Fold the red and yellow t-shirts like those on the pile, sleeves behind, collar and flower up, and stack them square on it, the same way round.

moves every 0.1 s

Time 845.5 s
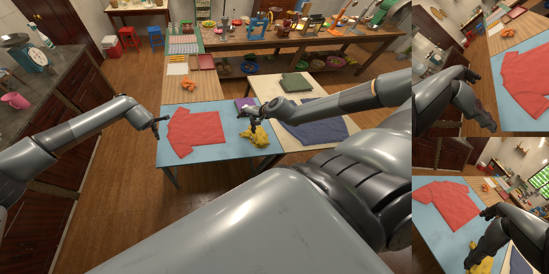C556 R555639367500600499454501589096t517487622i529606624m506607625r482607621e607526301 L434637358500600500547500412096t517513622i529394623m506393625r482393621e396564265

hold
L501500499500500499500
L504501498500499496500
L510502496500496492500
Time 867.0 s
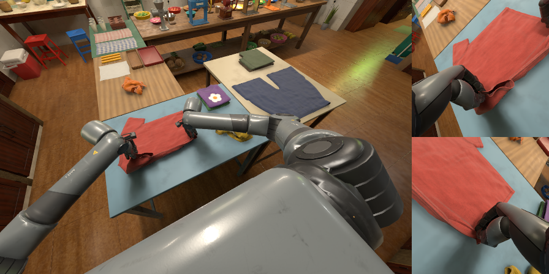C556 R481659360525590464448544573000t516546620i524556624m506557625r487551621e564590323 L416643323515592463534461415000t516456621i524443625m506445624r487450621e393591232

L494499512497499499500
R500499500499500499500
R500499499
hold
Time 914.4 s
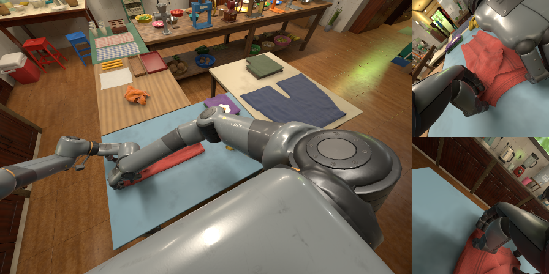C556 R406665297500600500411500454026t516526624i525568625m506568625r485569621e507581319 L390664329500600500411500454025t517474624i525433624m506433624r486432621e389563257

Lm500498501
Rt501500500 L499505499i500498501
hold
Lm500498501
hold
L499504499m500497501
Ri500499500m500499500r500499500 L499503499t500499500i500500501m500499501r500501500
Rt501505499i500497499r501494500 Lt500495499i500503499m500500501r501506500
Rt501514497i499493498m500496499 L500503499t501489497i499507498m500503499
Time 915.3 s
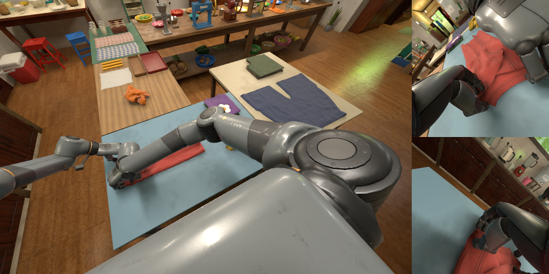C556 R406665297500600500411500454025t517526623i525567624m506568625r486567621e507581319 L390664329500600500411501454024t517473623i525433625m506432624r486433621e389563257

Rt502521494i499489497m500494498 Lt500499500i500501499m500501500r500500499
Rr500498500 Lm500501501r500497500
Rm500496499r500498500 Li500497501
Rt501505499r500497500 Li500497501
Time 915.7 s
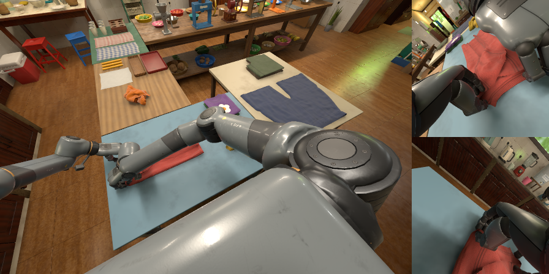C556 R406666297500600500411500454003t517541620i525560622m506562623r486562621e507581319 L390664329500600500411500454020t517471623i525435624m506434624r486434621e389563257

Rt501503500i500497500 Li500497501m500499501
Rt501501500r500498500
Rt500500501i500498500m500499500r500498500 Lt500499500i500498501m500501501r500501500
Rr500498500 Li500499500m500501500r500506500
Rt500500501m500499501 Lt501490498i500505499m500503499
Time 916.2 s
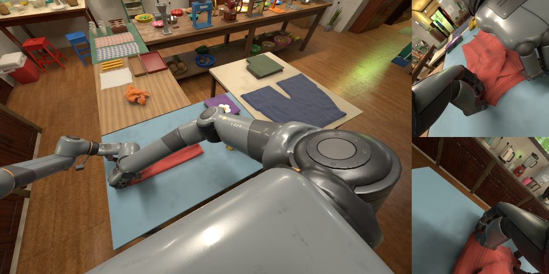C556 R406666297500600500411500454004t517540621i525559623m506561623r486559621e507581319 L390664329500600500411500454020t517471623i525434625m506435625r486435621e389563257

Rt500499501r500498500 Lt500498500i500503500m500503500r500502500
Rt500497501i500500501 Lt501492498i500505499m500503499r500502500
Rt500496501r500498500 Lt502483494i499510497m500505499r500503500
Rt500497501 Lt503475490i499514495m500507497
